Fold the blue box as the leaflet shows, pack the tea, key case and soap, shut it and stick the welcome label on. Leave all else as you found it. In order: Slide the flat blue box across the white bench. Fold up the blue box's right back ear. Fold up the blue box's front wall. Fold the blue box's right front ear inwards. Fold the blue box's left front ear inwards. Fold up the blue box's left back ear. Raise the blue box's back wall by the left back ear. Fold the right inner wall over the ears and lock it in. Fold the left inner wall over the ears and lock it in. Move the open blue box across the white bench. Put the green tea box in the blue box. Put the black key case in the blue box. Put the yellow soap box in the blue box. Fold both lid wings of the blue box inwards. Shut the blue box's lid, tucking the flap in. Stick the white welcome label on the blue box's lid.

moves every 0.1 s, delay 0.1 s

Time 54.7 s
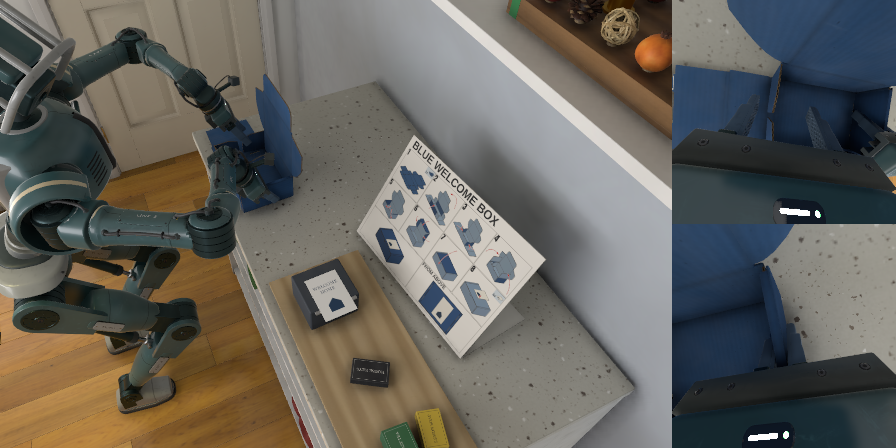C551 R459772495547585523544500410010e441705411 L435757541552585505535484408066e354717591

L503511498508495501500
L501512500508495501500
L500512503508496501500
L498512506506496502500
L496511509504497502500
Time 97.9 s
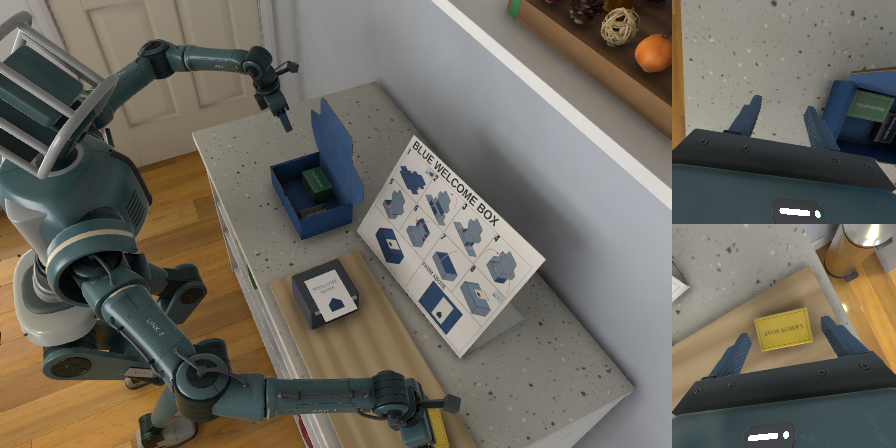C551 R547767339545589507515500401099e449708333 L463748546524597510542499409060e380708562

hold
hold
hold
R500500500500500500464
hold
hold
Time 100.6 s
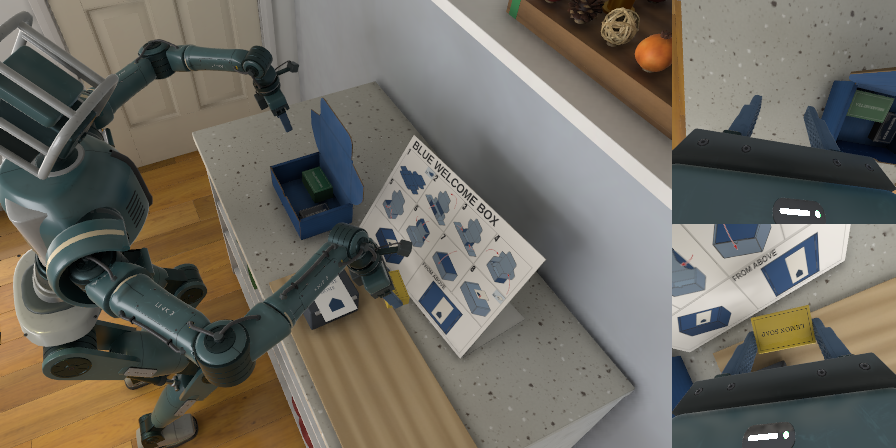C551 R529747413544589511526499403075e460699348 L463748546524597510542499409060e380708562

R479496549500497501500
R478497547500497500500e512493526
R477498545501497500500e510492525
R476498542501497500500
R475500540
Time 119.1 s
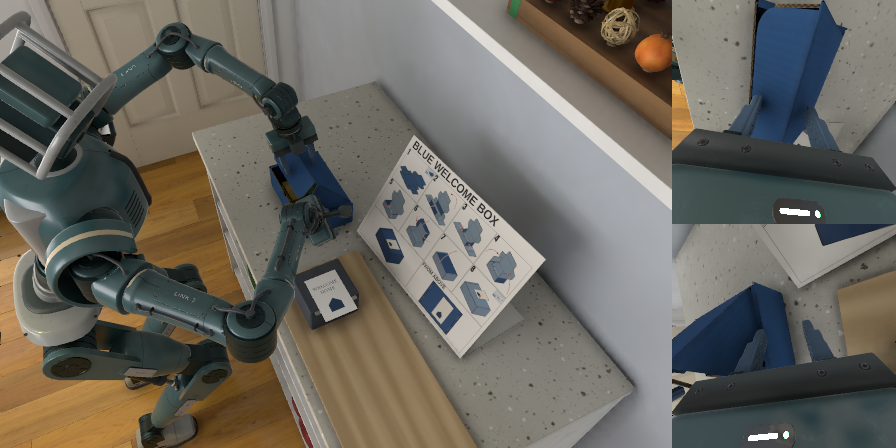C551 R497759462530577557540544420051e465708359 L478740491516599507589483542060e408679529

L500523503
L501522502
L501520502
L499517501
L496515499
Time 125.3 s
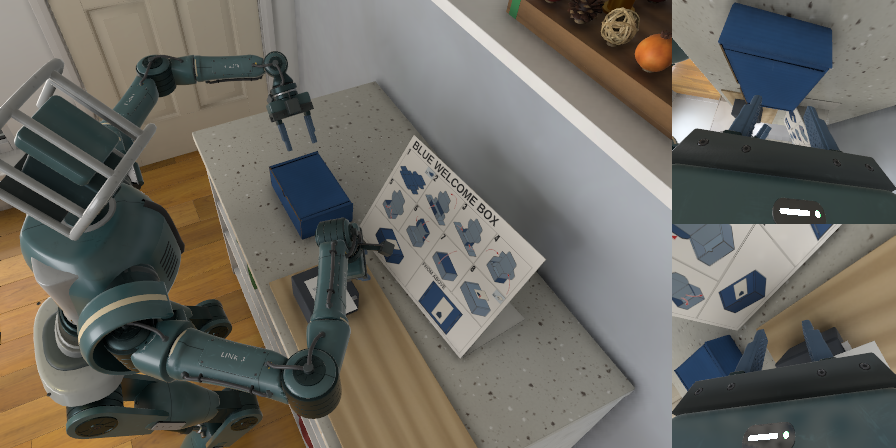C551 R516751423529592527504527404050e493700334 L477743516532574441590496544060e387702534

R484497484484524515500
R484496484486524516500
R483496485488524517500
R482496486489524518500
R482496487491524520500
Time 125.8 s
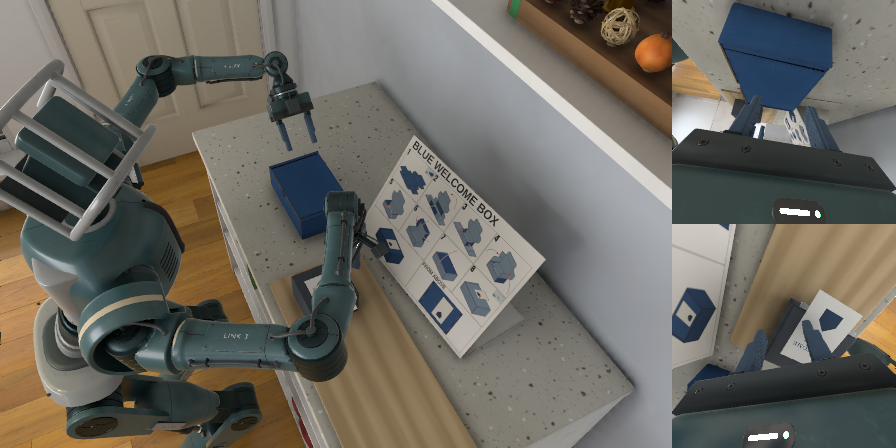C551 R507749414505600491458494410050e494694345 L477743515532574441590496544060e387702534

R481496488493524520500
R481495489495524521500
R482494491496524521500e500506492
R482494491497524521500e499506487
R482495492498524521500
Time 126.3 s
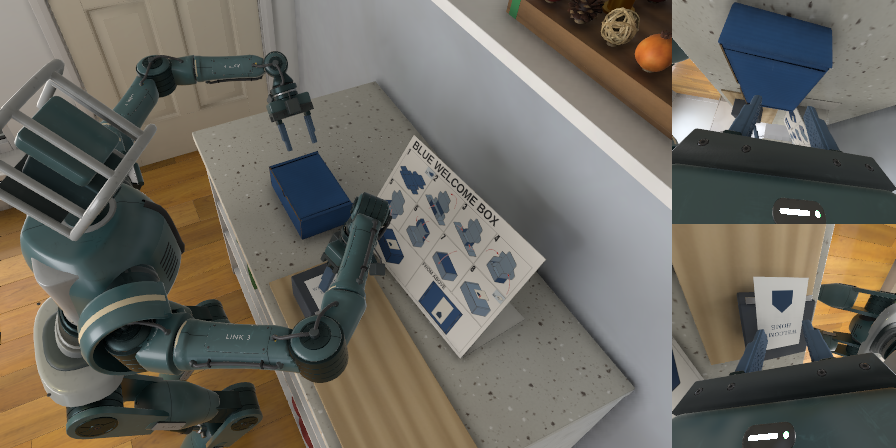C551 R497746408462591486431462438050e495697345 L477743515532574441590496544060e387702534

R483494492499524521500
R485493493499523520500
R491496496499514513500
R497499499
hold
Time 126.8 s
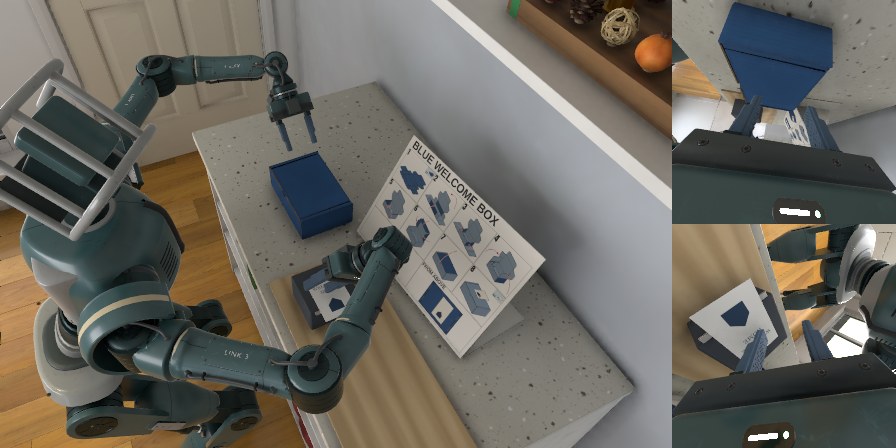C551 R489743404431572505430436468050e493703335 L477743515532574441590496544060e387702534

hold
R518489491504504502500
R536479483509507504500
R544486478511509505500
R544500478511509505500
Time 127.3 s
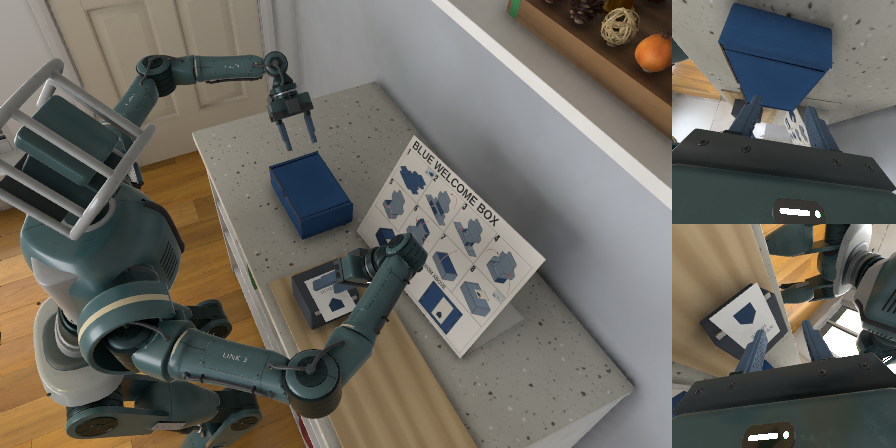C551 R497739401429569514431435468050e493703333 L477743516532574441590496544060e387702534

R543515478511508505500
R538523481510507504500
R523518488505505502500
hold
R500501500500500500500
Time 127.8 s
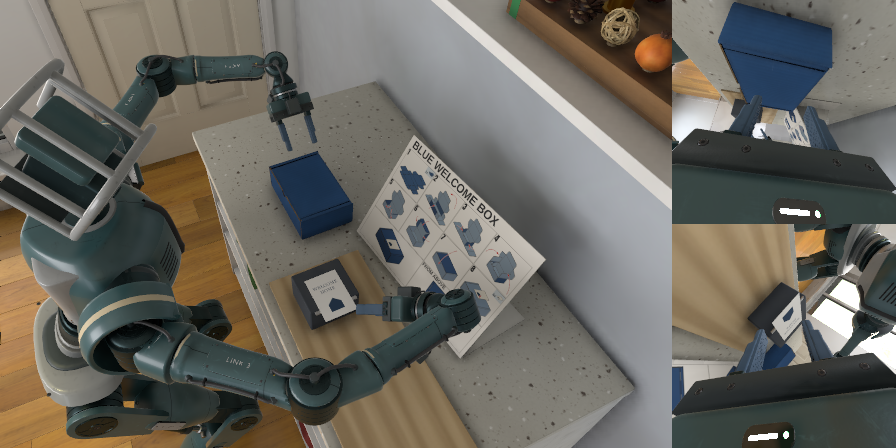C551 R517744391427559536431436466050e493709333 L478743515532574441590496544060e387702534

hold
hold
R492506506500499500500e500497498
R484511511500498500500e499499495
R482513511500498499500e498504493
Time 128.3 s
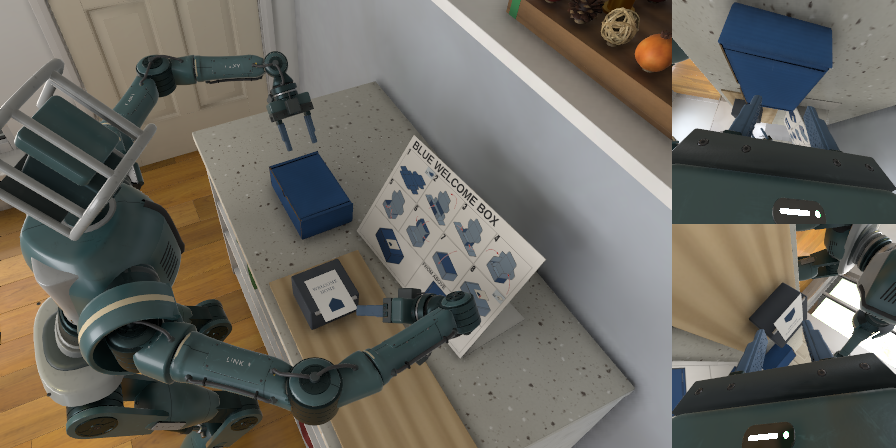C551 R515746393427558535432436465050e493709332 L477743515532574441590496544060e387702534

R484512509
R486510509
R488508510
R493504507
hold
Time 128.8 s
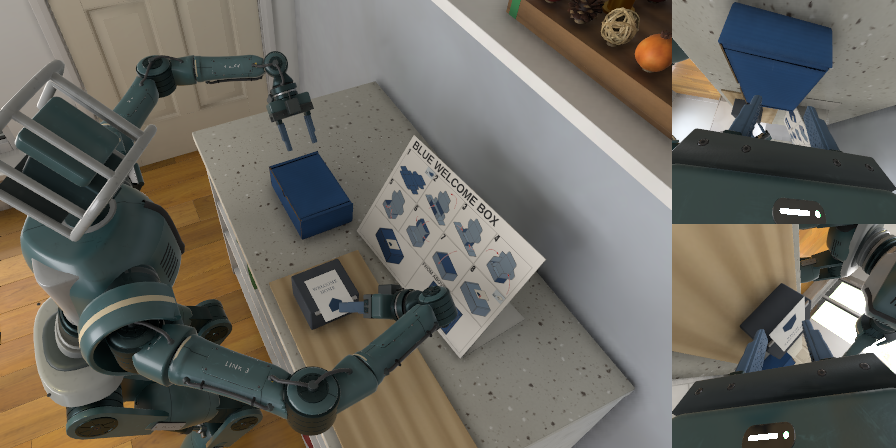C551 R507751398427559534432436464050e492711330 L477743516532574441590496544060e387702534

hold
R498502502500501500500
R496503504
R497502503
hold
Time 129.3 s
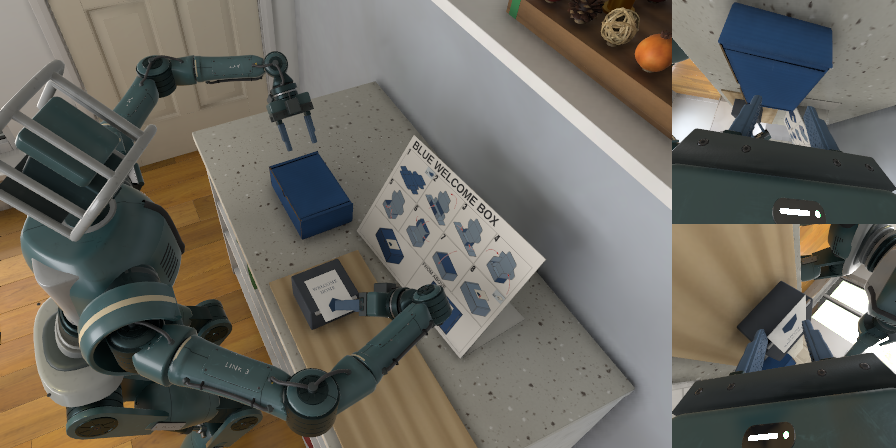C551 R506752399427559534432436465050e492712330 L477743515532574441590496544060e387702534

hold
R500500500500501500460 L495502505508512501500
R500499500500501500460 L490504511516524501500
R500498500500500501460 L489505513519529501500
R500498500500500500464 L489505514519529501500
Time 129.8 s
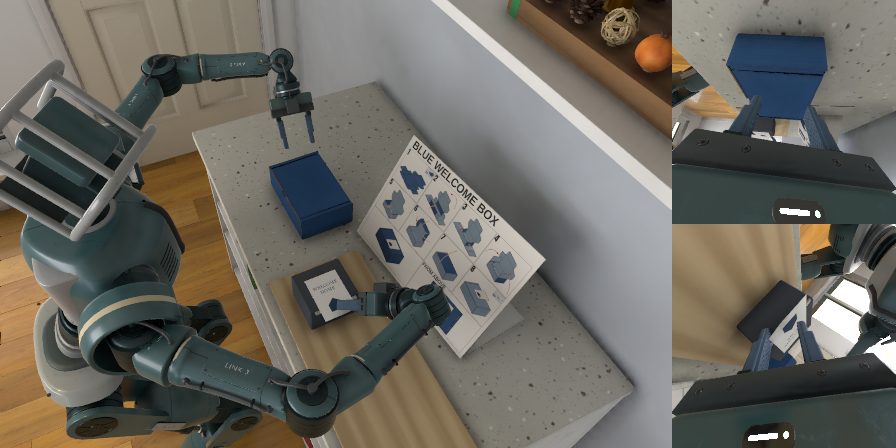C551 R506752399427559535431436466028e492712329 L474744519515585449598492516060e393700532

R498498499500499500500 L489504514519529501500e515488494
R497498499 L490503514519529499500e508488496
L491503515519529497500e501490498
R500499500 L492504515518529495500
L493502515517529493500
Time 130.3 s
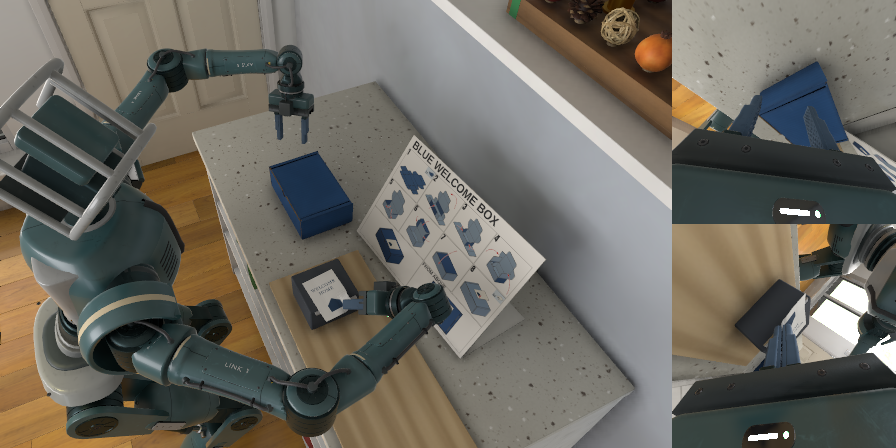C551 R506751399427559535432436465000e492711329 L469747527498598480591493459060e395695531

R500497500 L494502514517529490500
R500493500 L495503514516528489500
R500487500 L496502514514528488500
R500484500 L497502513514529488500
R500481500 L497501511513527489500
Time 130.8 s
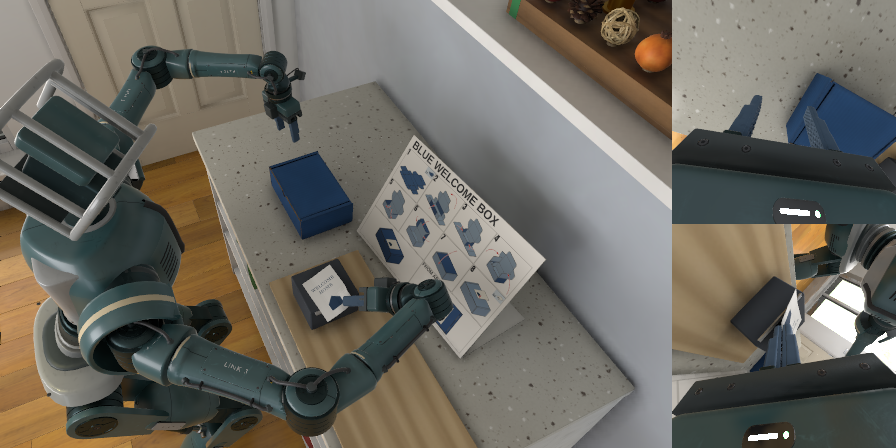C551 R506747399427559535432436465000e492710329 L466748534513599504560495420060e386695534

R500475500 L498500506508517493500
R500473500 L499500502
R500482501
R500494500
R500499500
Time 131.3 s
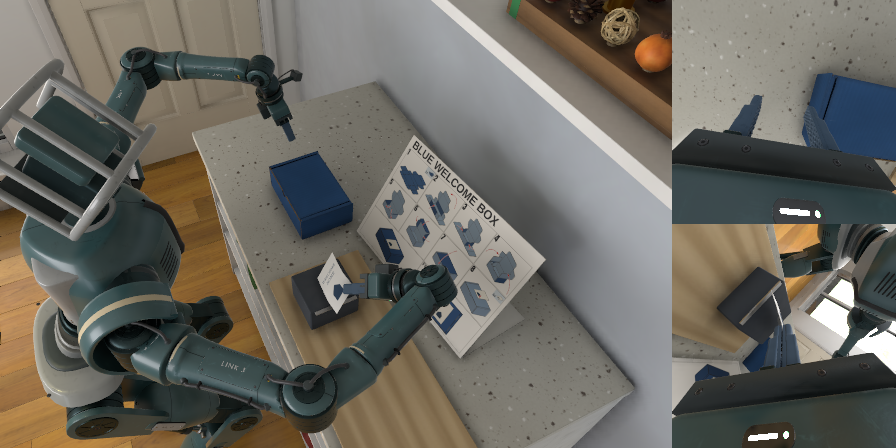C551 R506736399427559535432436465000e491706329 L466748536523597511542500409060e378697535

hold
B499501500
B492506500
B480513499
B470520499
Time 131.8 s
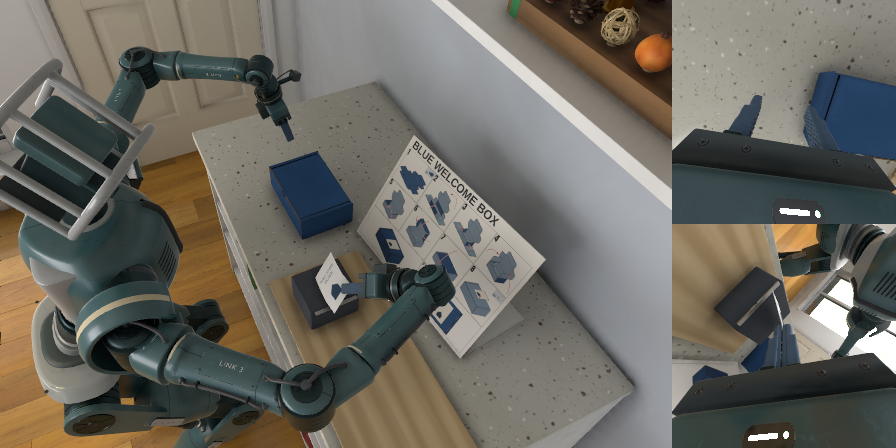C551 R502737400427559535432436465000e487706330 L462748537523597511542500409060e374697536

B466523499
B471520499
B482512499
hold
hold
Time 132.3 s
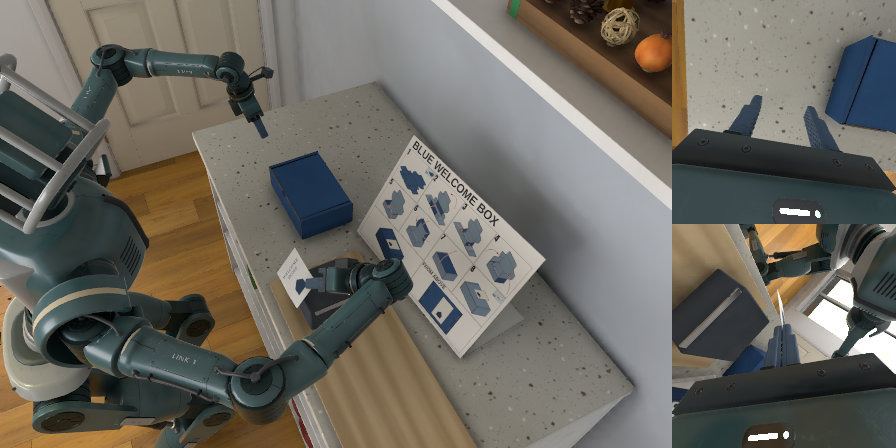C551 R486736402427559535431436465000e472706332 L446748539523597511542500409060e360697538

hold
hold
hold
hold
R499494505504496495500
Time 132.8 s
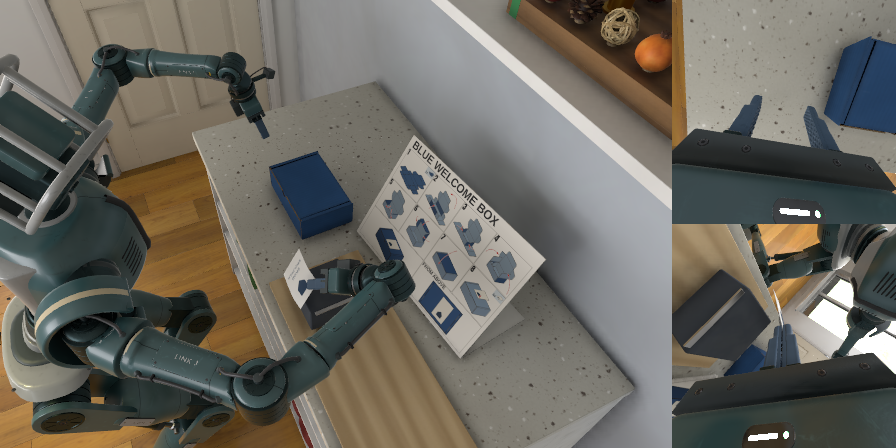C551 R487736402427559535431436465000e473706331 L447748539523597511542500409060e360697538

R498488511508491490500
R497484519512484483500
R497483524515479477500
R496484526516476475500
R496486524514475475500
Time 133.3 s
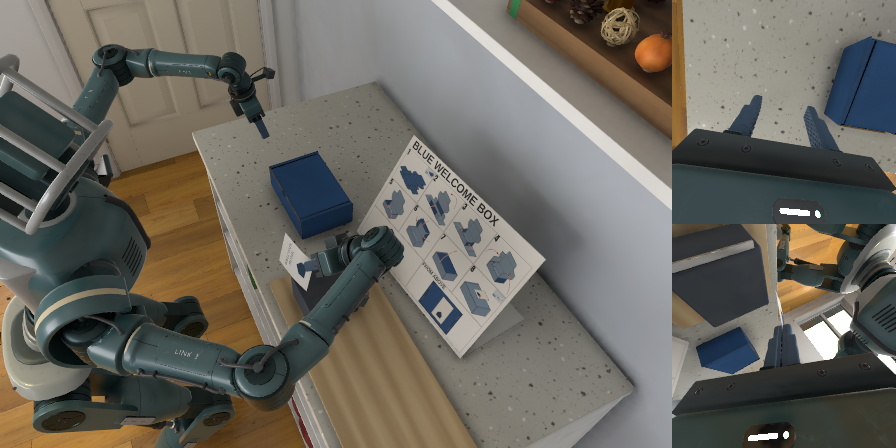C551 R485729412440574529432472432000e474701337 L447748539523597511542500409060e360697538

R497488523513474476500
R498489523512473476500e502486516
R498491523511472476500
R498492523510472476500
R498494523509471477500
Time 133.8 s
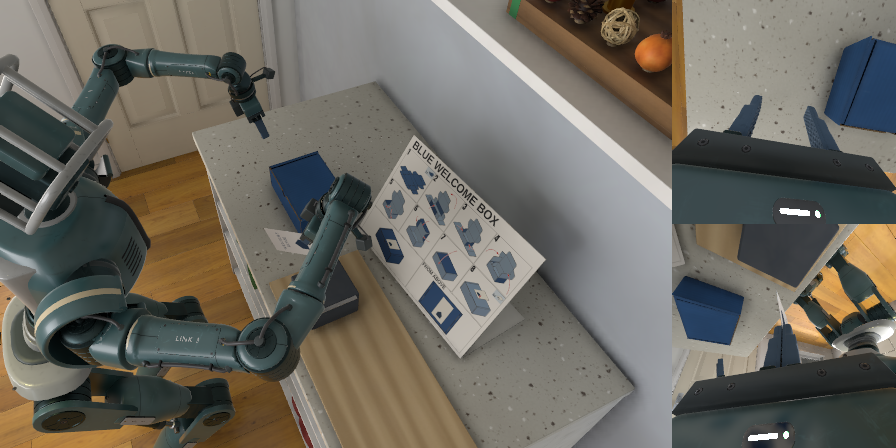C551 R484724423462589523467510406000e475696344 L447748539523597511542500409060e360697538

R498495522507471478500
R498495521506470478500
R498496521506469478500
R499498522505469478500e499491513
R499498522503468477500
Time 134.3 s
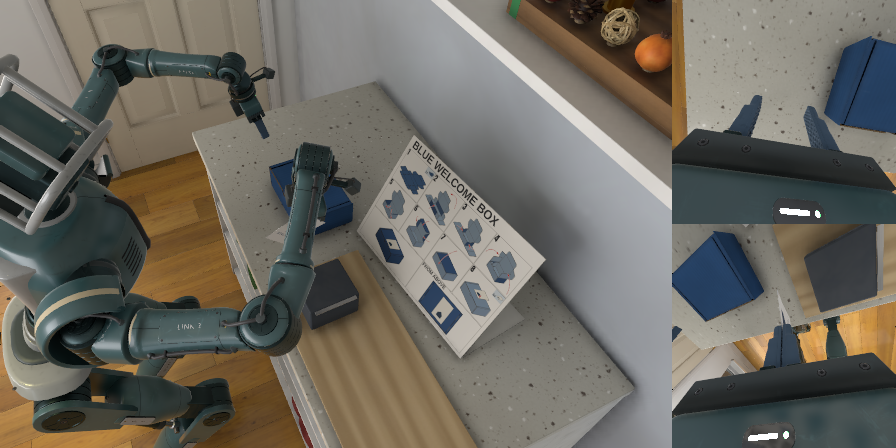C551 R483721436492597522537523410000e475691354 L447748539523597511542500409060e360697538

R498499521502468478500
R498500521502469479500
R498501521501469479500
R498502521500468478500
R498503521499468478500
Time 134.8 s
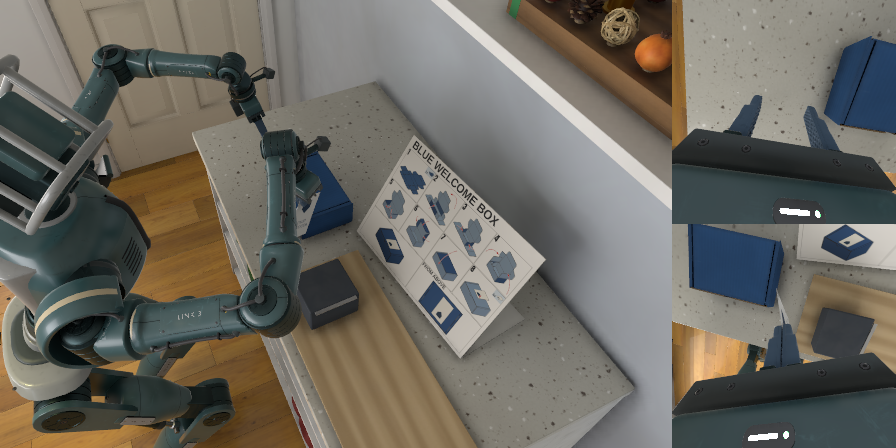C551 R482721446515595526583502444000e475690360 L447748539523597511542500409060e360697538

R498503521498468478500e499497508
R498504521498469479500e499496507
R497504520497469479500 L501500499499498501500
R497505519496470479500 L506500494494488505500
R497506520496470479500 L512499488489477510500
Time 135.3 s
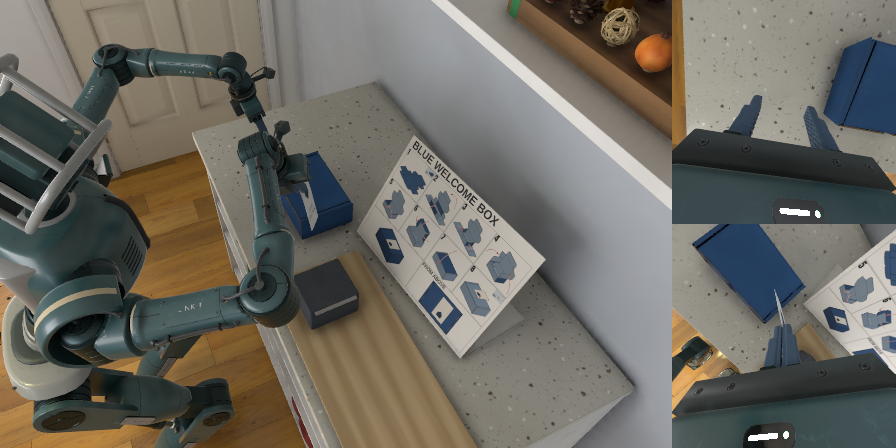C551 R481723458534586537593464500000e474689364 L448748538521597510545499411060e361697538

R497508520496469477500 L516499485486472512500
R496508521495468476500 L517499485486471512500
R495508521494469476500 L516498485485471511500
R495509520494470477500e499500505 L517497483484471510500
R495510519495472478500e499500505 L519497483483471508500
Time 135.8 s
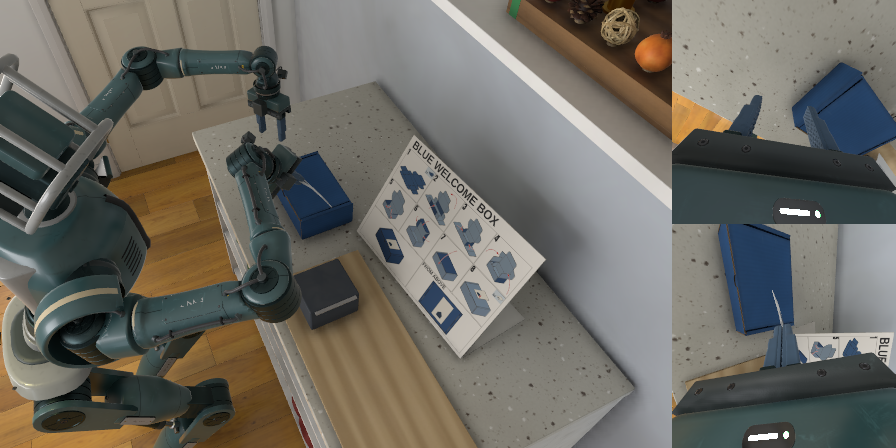C551 R479728469542574553555433550000e474690368 L456747530501599487584493447060e380696533

R496509519495473478500 L520497483483471507500
R495510518495474478500 L520497483482471504500
R495512517495474479500 L521497483482472502500
R495512516495476480500 L522496484482472500500
R496511514495480482500 L523496484481471499500
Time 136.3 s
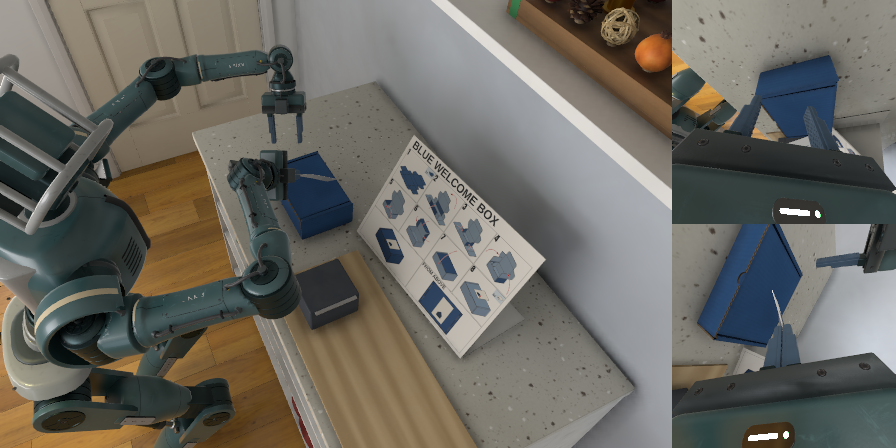C551 R476734480539562568488430570000e474692371 L469745520510588453600492506060e391701528

R497509510497485487500 L524495486481471498500e492507505
R498508507498490491500 L522496487483473498500e490508507
R499513503499495495500 L514497492489483499500e493507505
R499519501500498499500 Le496502501
R500522499
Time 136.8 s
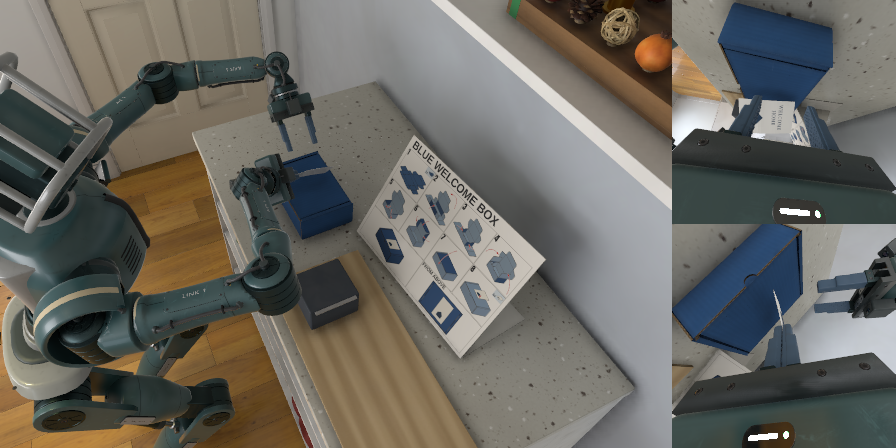C551 R475741483536559572466436569000e474695373 L478743515532574441590497544060e388704530

R501520498
R501514498e502506499
R501511496
R501505497
hold
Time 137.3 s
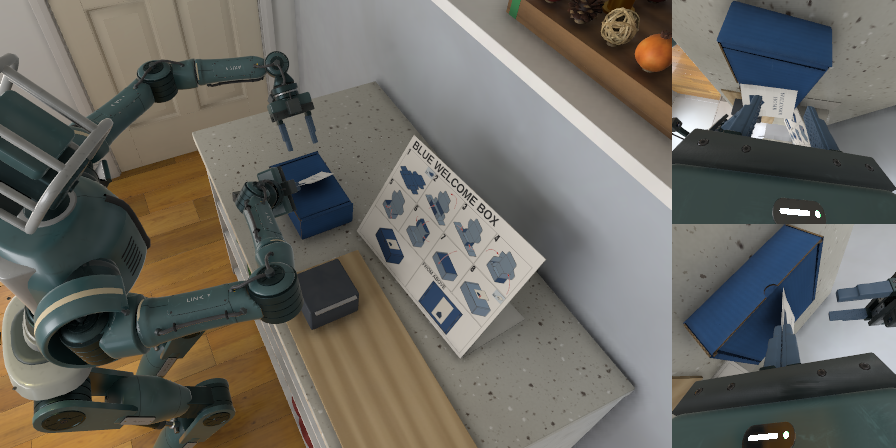C551 R476748482536559572467436569000e475699372 L478743515531574441590497543060e388703530

L500499500
hold
hold
hold
R501500500
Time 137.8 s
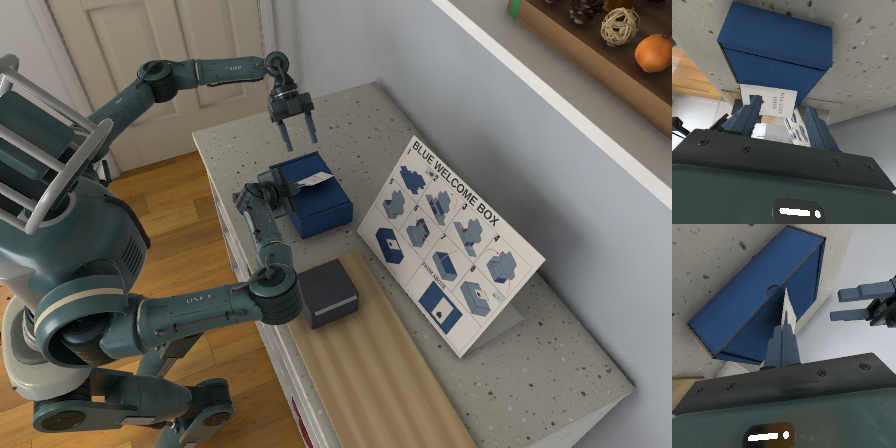C551 R476748482536559572467436569000e475699372 L478743515531574441590497543060e388703530

hold
hold
hold
R503501501500506500500 L504505489500500500478
R506503502500511500500 L509509478
R505505502500508500500 L511510473
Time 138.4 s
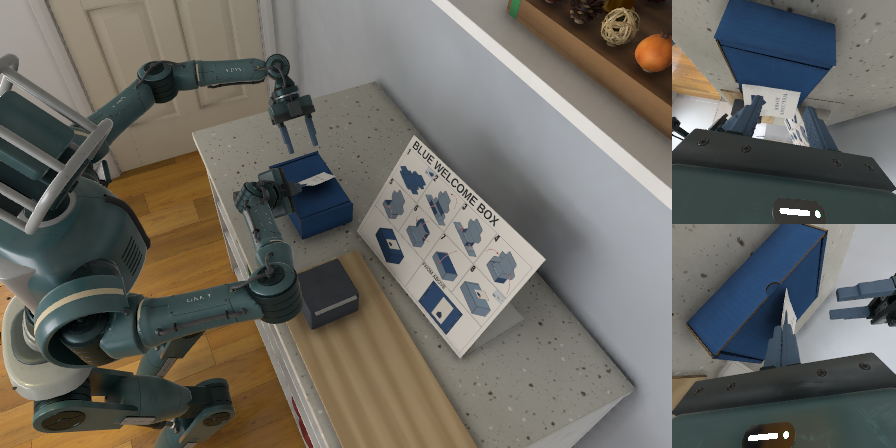C551 R477749482540559570471436571000e475700373 L479744512531574441590497543053e388703530

R502506500 L510508476
R501505498 L506505485
L502502495
hold
hold
R499502498 L507504487
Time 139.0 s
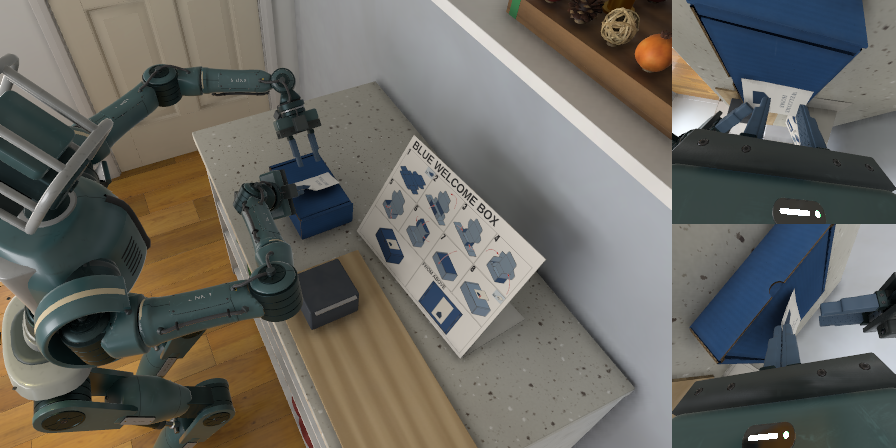C551 R478751482544559568474436572000e475702375 L483747504531574441590497543038e391705528

R497504497500499500500 L512507475
R498507496 L513510472500501501500
R500509498 L510512478
R500507499 L508513483499500502500
L506513487
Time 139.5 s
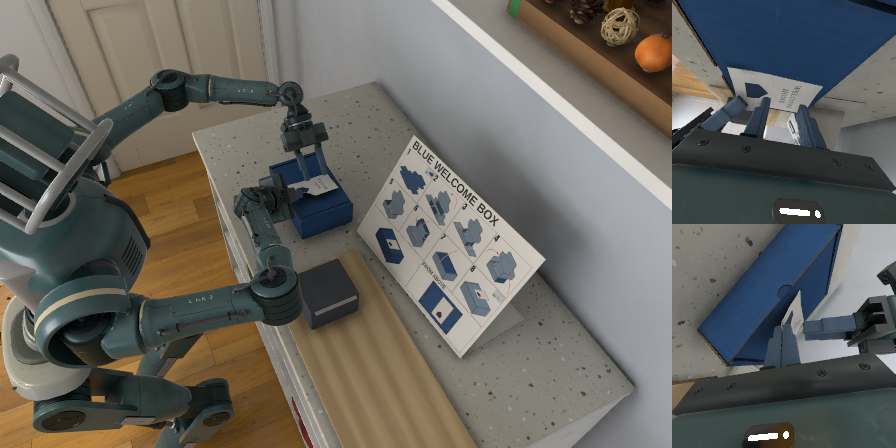C551 R477754481543559569473436572000e475704374 L488752493530574440590498543038e398707524

L504512493499500501500
L501511498500500500500
L500511500502500497500
L499512500503500495500
L499512500
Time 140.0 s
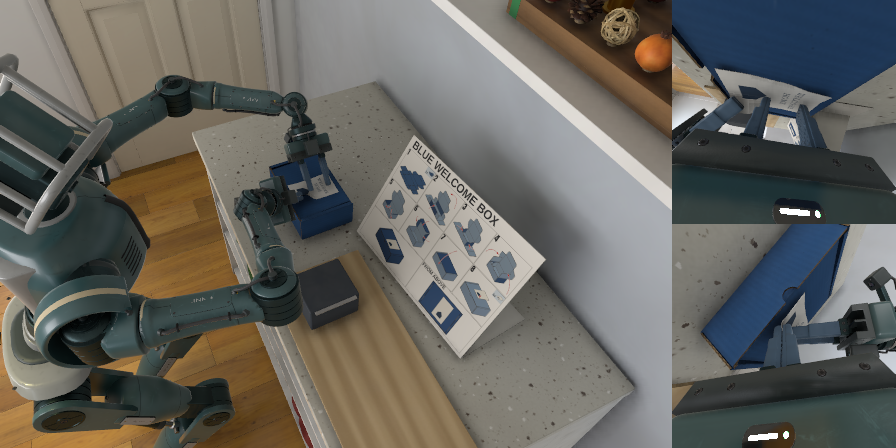C551 R477755481543559568474436572000e475704374 L490755490530574440590498543038e398709523

L500512500502500499500
hold
hold
R501501500500500500500
hold
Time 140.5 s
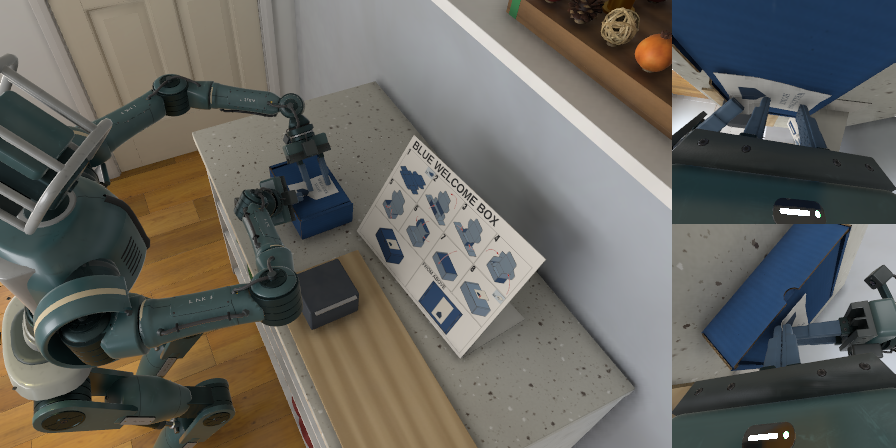C551 R477755481543560568474436573000e475704374 L489755490533573440590494543038e397709524

hold
hold
R501501500500500500500
hold
hold
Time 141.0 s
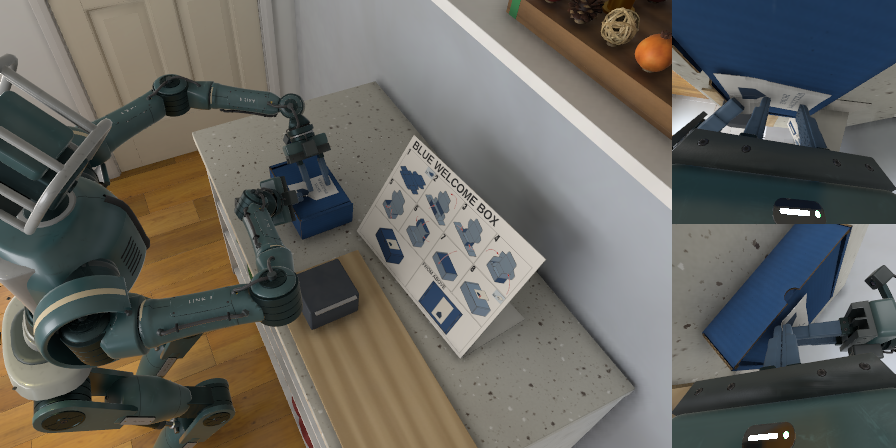C551 R477755481542560568474436573000e475704374 L489755490533573440590494543038e397709524

hold
R501501500500500500514
hold
hold
hold
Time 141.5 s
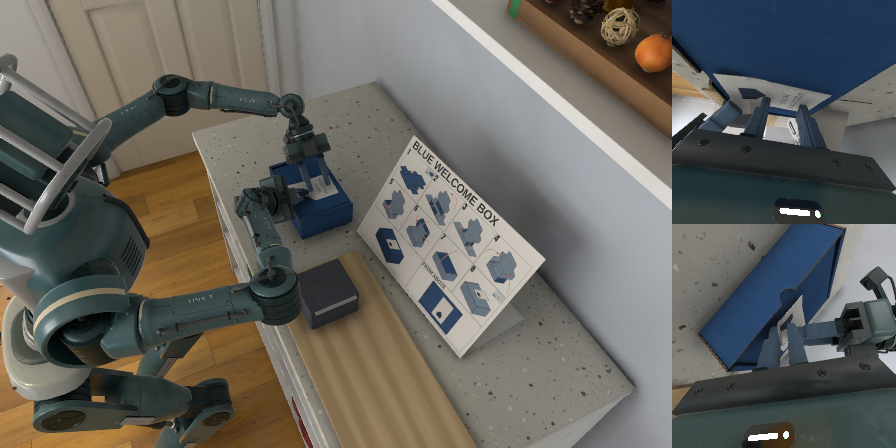C551 R477754482541560569473436572013e475704374 L489755490533573440590494543038e397709524

hold
R499500494500501499500
R494493489
R490489486 L499505501501500501500
R489488487 L499496503501500502500
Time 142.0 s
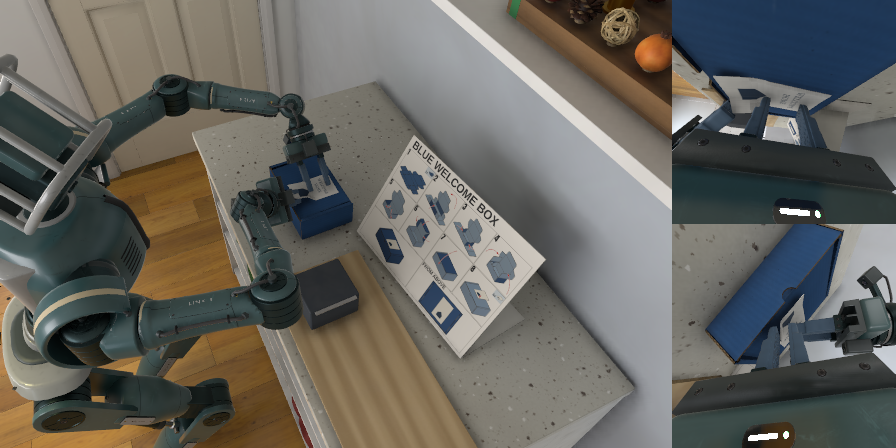C551 R475752478543558569473435571014e475704372 L489755490533573440590494543037e397709524

R491486484 L496493510500500503500
R493478479 L493494517499500503500
R496474475 L493502515499500503500
R499473473 L497509507
R500472473 L500510501501500498500
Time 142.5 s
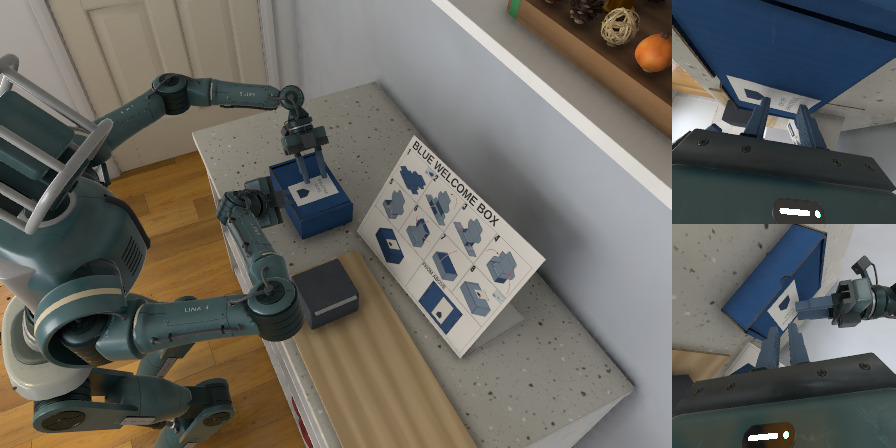C551 R471740465543559569473436572014e476695360 L487755496529574439590500543038e397709525

R500471473 L500508500503500495500
R500480480500501500500 L497503499502500496500
R501492492 L494495497500500501500
L486493493499500504500
R500500500 L475496488499500504500
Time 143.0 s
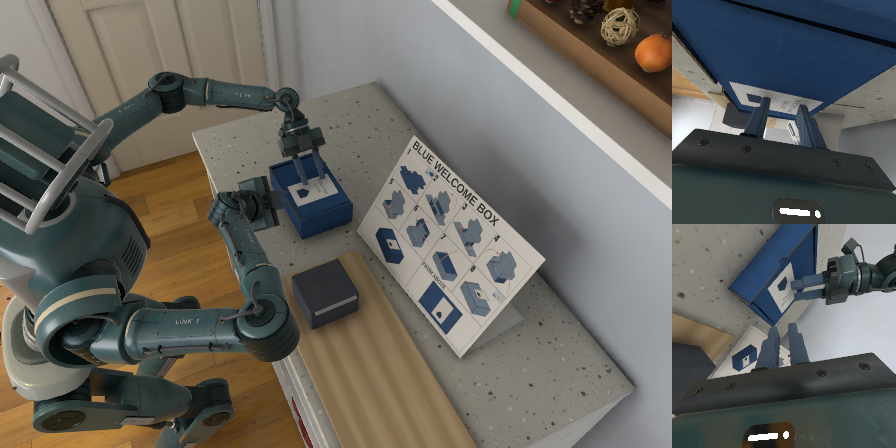C551 R471731457543559568474435572014e475690351 L484754494531574440590497543038e392708528

L476504490499500503500
R500500500 L489509496
L498510499500500498500
L500507499502501495500
L501502498502501496500
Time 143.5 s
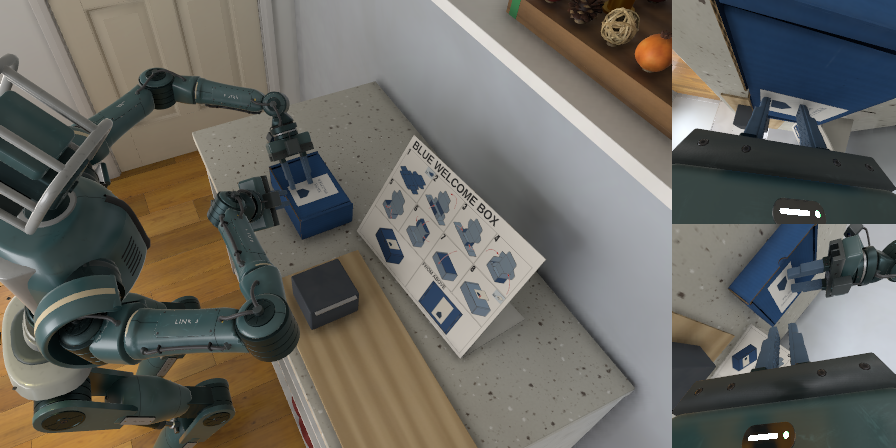C551 R471731457543559568474436572014e475690351 L478756492532574440590497543037e387709531

L502494496500500501500
L505492490499500504500
L508496484499500504500e514494493
L507504485499500503500e511498493
L503508493e505501497
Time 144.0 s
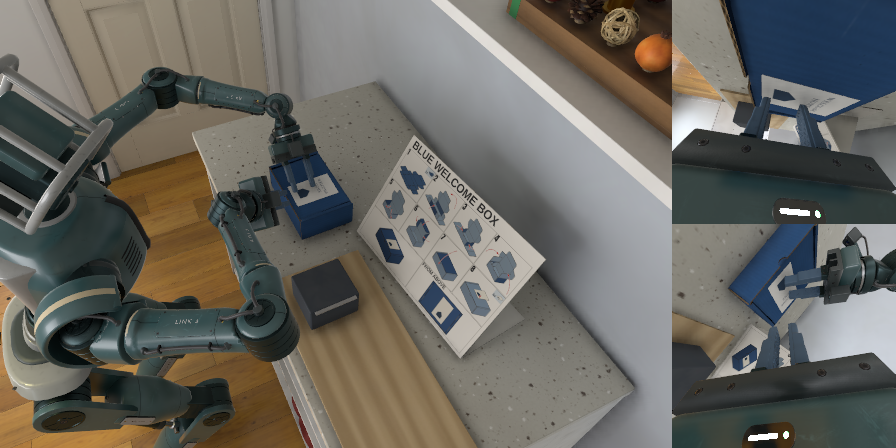C551 R471731457543559568474436572014e475690351 L480754487529575440590499543038e390707529

L500510499500500498500
L500507500502500494500
L500503499
L501494497501500501500
L505492491499500504500
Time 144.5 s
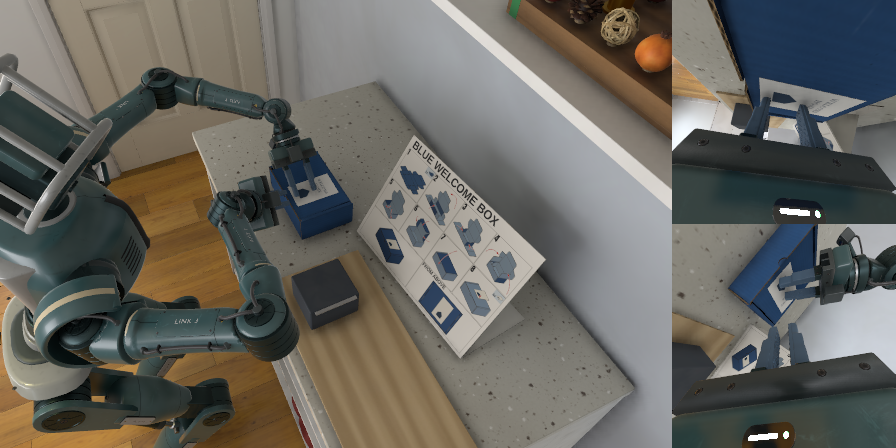C551 R471731457543559568474436572014e475690351 L481756486533574441590495543038e389708529

L508495484498500504500
L507504486
L503509493
L500510499501500498500
L500507500502500495500
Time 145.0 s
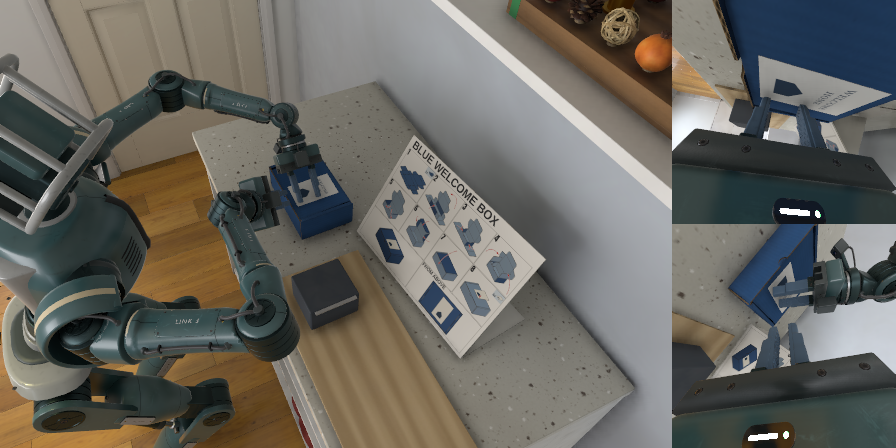C551 R471731457543559568474436572014e475690351 L483756480530574440590499543037e394708526

L502502501502500496500
L505494503501500501500
L515492507499500503500
L526495511498500504500
L523504510
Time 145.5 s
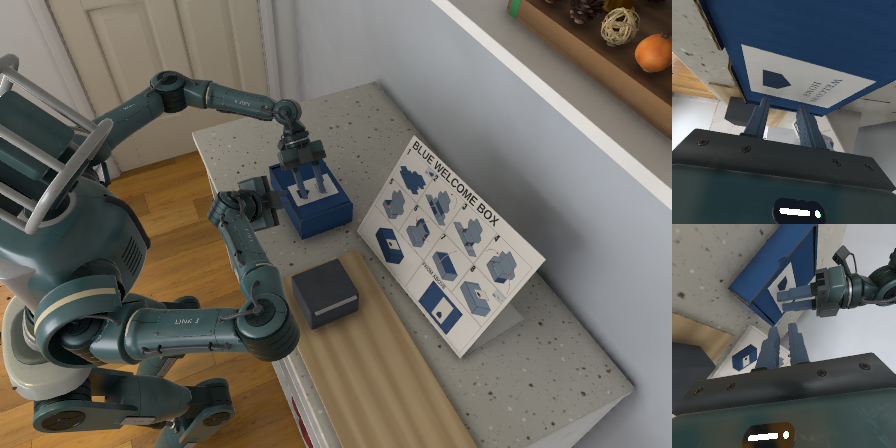C551 R471731457543559568474436572014e475690351 L489754483530574440590499543038e399708523

L511508505
L502509502501500498500
L500508500503500495500
L500508500503500495500
L499508500
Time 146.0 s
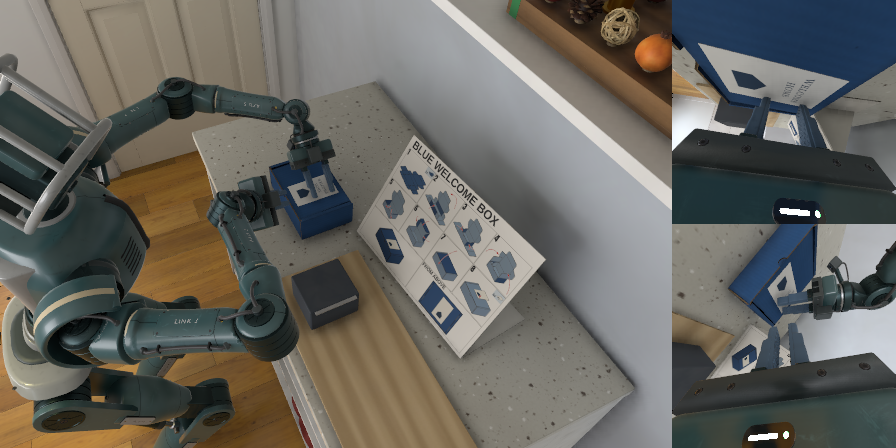C551 R471731457543559568474436572014e475690351 L492755485533574441590494543038e400709522

hold
hold
R501500501500500500540 L499496502501500501522
R501500501500500500540 L497483506500500503500
R500500500500500500540 L493473516
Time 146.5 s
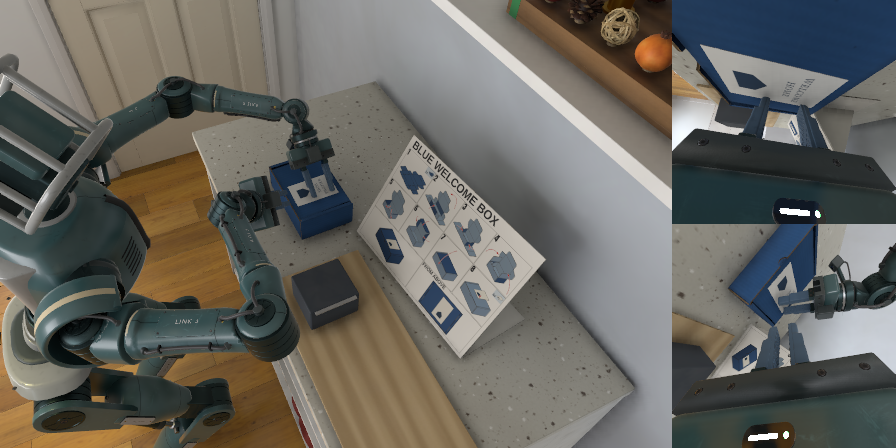C551 R471732457543559568474436572023e475690351 L492752486532574441590496543048e400708522

R499500499500500500537 L488473525500500501500
R500500500 L486477532
L485480534e487488509
Re499496501 L484481535
L483480536
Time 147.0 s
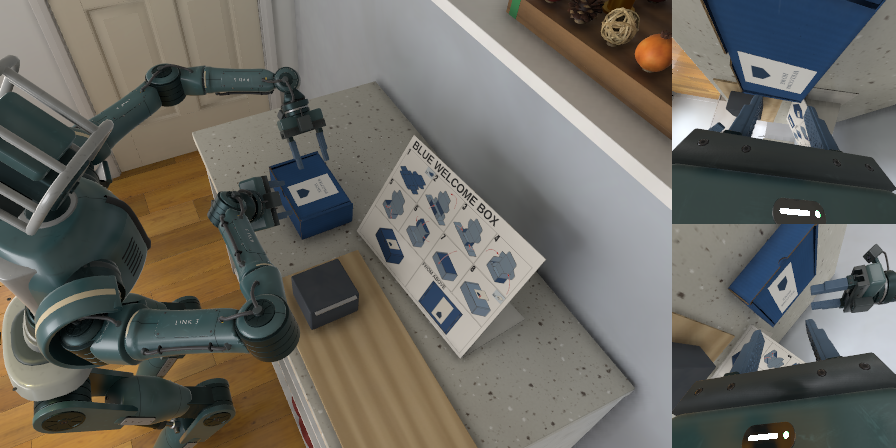C551 R471732457543559568474436572060e475690351 L485741500531574441590496543060e394703526

L483480536
L485483533
L491489520
L497496506
hold
